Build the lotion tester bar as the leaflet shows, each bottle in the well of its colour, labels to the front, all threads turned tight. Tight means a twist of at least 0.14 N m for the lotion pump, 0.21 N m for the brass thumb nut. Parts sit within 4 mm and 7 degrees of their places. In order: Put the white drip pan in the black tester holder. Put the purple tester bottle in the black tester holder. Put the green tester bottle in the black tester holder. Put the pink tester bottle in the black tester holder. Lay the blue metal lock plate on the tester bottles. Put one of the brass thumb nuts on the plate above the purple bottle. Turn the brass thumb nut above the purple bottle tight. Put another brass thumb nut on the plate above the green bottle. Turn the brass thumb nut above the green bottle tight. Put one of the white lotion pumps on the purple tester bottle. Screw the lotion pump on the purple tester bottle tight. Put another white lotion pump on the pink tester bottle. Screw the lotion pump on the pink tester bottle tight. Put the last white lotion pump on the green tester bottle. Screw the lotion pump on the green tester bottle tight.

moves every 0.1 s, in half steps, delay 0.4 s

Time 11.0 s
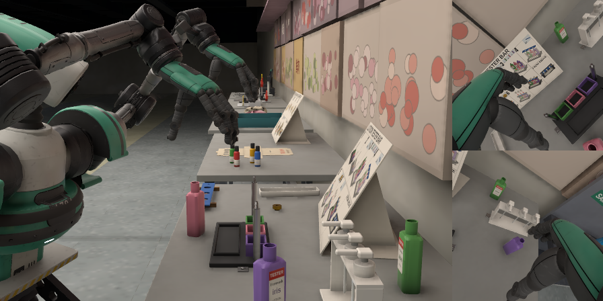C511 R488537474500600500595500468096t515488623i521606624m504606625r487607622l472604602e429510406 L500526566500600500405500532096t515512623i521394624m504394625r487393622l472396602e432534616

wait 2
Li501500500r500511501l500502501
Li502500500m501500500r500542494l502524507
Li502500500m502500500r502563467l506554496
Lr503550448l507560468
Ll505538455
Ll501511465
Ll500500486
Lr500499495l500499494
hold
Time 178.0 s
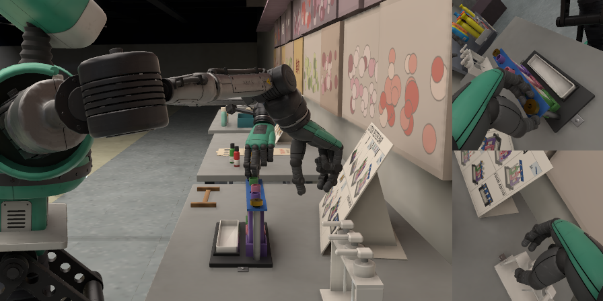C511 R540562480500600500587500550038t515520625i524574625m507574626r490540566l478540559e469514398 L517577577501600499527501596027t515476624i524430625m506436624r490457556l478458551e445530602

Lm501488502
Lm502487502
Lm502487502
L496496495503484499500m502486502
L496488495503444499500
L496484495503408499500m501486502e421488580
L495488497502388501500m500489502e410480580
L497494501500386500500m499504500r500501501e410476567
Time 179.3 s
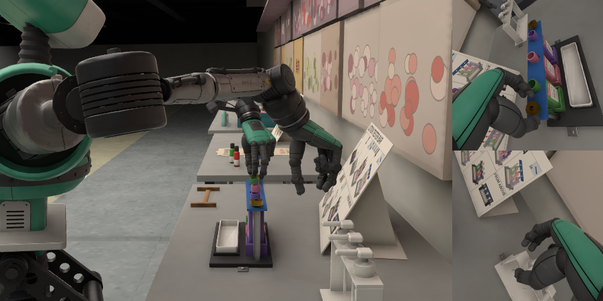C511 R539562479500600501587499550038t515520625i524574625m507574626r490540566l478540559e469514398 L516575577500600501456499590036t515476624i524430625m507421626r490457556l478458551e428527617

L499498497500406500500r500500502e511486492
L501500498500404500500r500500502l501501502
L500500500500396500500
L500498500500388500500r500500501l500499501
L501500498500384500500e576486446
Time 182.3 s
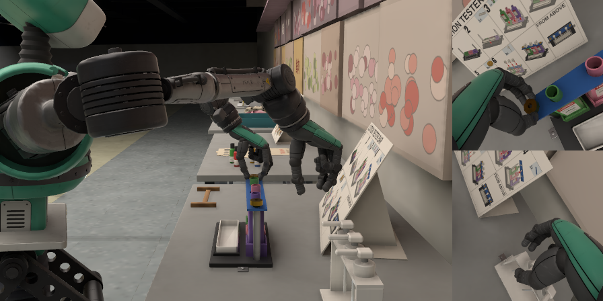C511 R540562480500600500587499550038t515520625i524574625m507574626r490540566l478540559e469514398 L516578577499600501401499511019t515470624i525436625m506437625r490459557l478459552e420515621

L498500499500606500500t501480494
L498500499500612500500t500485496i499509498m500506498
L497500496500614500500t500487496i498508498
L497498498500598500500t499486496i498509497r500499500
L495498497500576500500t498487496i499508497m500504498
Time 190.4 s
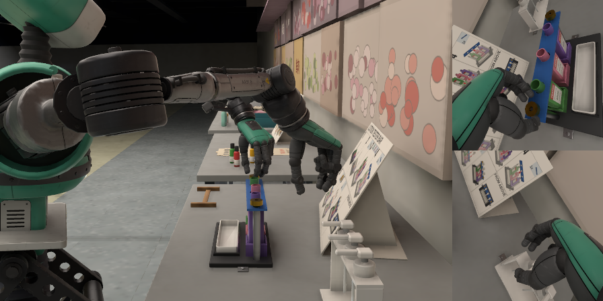C511 R539562480500600500587499550038t515520625i524574625m507574626r490540566l478540559e469514398 L516575576499600502436498577034t515477624i524429625m506429625r490460566l479461559e425527619

L500502500500394500500
L503502499501412498500
L502500501501452498500
hold
L499500502500498500500
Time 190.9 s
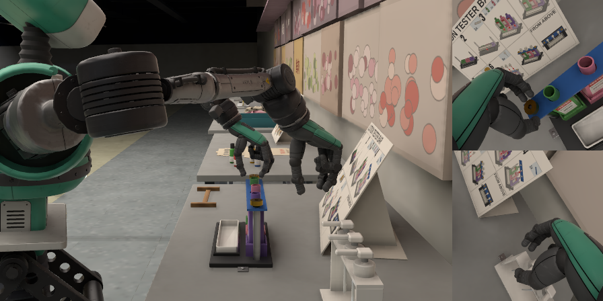C511 R540562480500600500587499550038t515520625i524574625m507574626r490540566l478540559e469514398 L516576576499600502400499502033t515477624i524429625m506429625r490460566l479461559e420521622

hold
hold
L498506499
L498510499t500498500i500502500m500503500
L496510500t500493500i500508500m500505500
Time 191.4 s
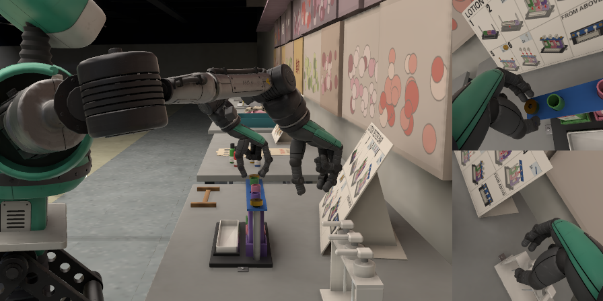C511 R540562480500600500587499550038t515520625i524574625m507574626r490540566l478540559e469514398 L516576576500600502404500472033t515477624i524429625m506429625r490460566l479461559e424522620

L494504499t500490500i500510500m500502500
L494504499t500495499i500501499m500504498r500500499
Lt501488495i499505497m500509496r500500497l500499498
L496502500500504500500t502479491i498511495m499514494l501500497
L496502500500510500500t502478491i498513496m499515494r500500497l501500497
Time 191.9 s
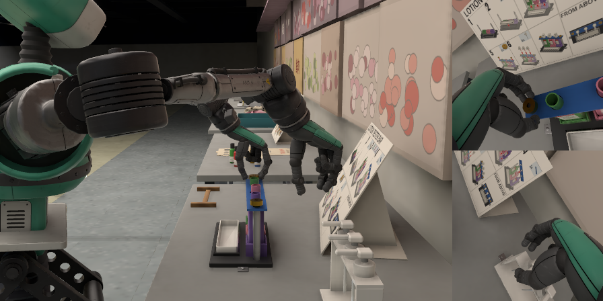C511 R540562480500600500587499550038t515520625i524574625m507574626r490540566l478540559e469514398 L516577576500600502404500472027t515473624i524432626m506430626r490460566l479461559e424522620

L496500500500522500500t502478491i498514496m499517494r500500497l501499498
L496500500500536500500i498514496r500500497l501500498
L496500500499548502500r500500497l500500498
L496500500499550502500t499479491i498515496l500500498
L497500498500534500500r500499497l500500498
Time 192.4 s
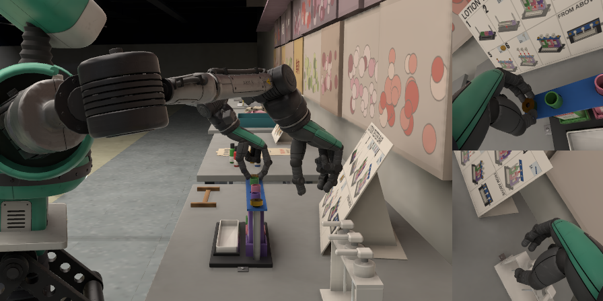C511 R540562479500600500587500550038t515520625i524574625m507574626r490540566l478540559e469514398 L516578576500600502403501476018t516465622i524434624m506432624r490460562l479461556e423523620

hold
Lt494479491m501513495r500499498l500499498
hold
Lt493479491r500499499
L493500496499516502500
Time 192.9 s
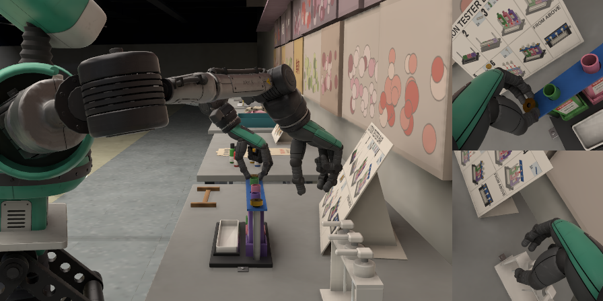C511 R540562480500600500587500550038t515520625i524574625m507574626r490540566l478540559e469514398 L516578577501600502400500508017t521465622i523433625m505435624r490460558l479460553e419524623

L495500497499538502500t491479491r499499499l500499499
L496500495499556502500
L495500497500564500500
L496500500500568500500t489479491i498512496m501515494r500499499
L497500498500570500500
L500498504500554500500
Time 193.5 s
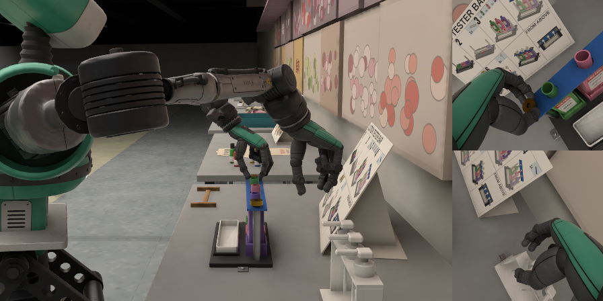C511 R540562480500600500587500550038t515520625i524574625m507574626r490540566l478540559e469514398 L516578577500600502403500523016t522465622i524435625m505434625r490458556l478459551e418525623

L502498508498530499500t490482492i500504499m500517493
Lt499478491i499507498m500519493
L504498509
Lt499482493m498518494
Lt496489495
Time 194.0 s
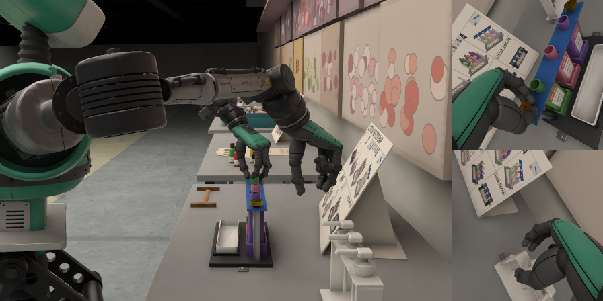C511 R539562479500600501587499550038t515520625i524574625m507574626r490540566l478540559e469514398 L515578575501600502425499566010t520463622i523443622m506433625r490457555l478458551e420529622

Lt495497499i500498501m498511496r500501502l500501501
Lt493512503i501489503m499502498r500501504l501501503
Lt493522504i502484503m500495499r500502508l501502507
Lt492524504i501486502m500495499r500501505l501501505
Lt492521503m500495500
Lt497508501r500500502l500500502
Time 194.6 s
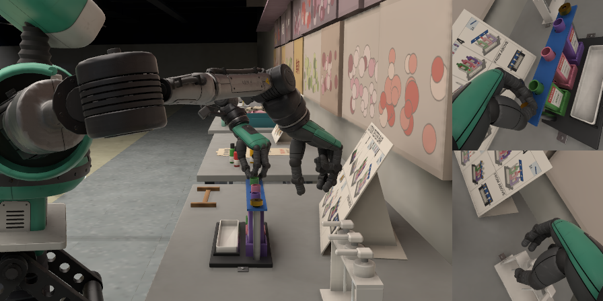C511 R539562479500600501587499550038t515520625i524574625m507574626r490540566l478540559e469514398 L515578575501600501428500570000t523454620i522446622m506434626r490458556l478459551e421529622

Lt499500500m500499500
Lt501497500m500501500r500500502l500500502
Lr500500502
hold
hold
